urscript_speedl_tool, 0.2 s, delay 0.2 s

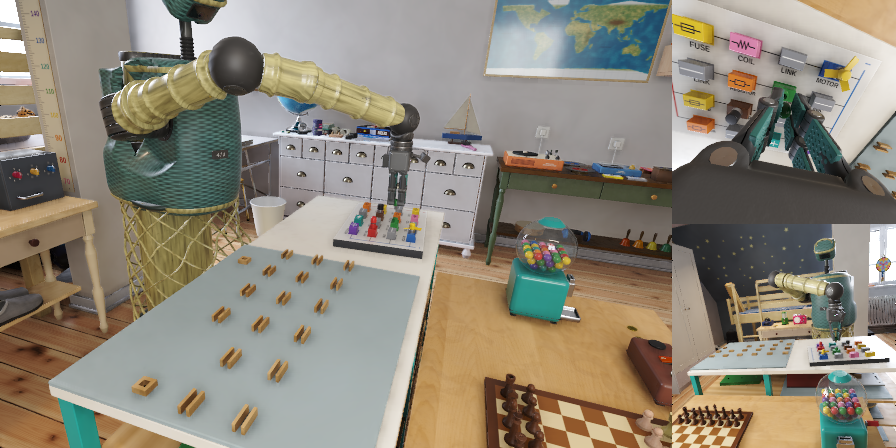R 197 322 1131, 1 100 0, -27 0 -96, 13. Base. Camera 441, 2 34 94, 100 -5 0

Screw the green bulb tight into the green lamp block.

speedl(in_tool([0.006, -0.003, 0.064, 0.00, -0.07, 0.00]), a=5)
rq_move(234)
set_base([0.000, 0.000, 0.00])
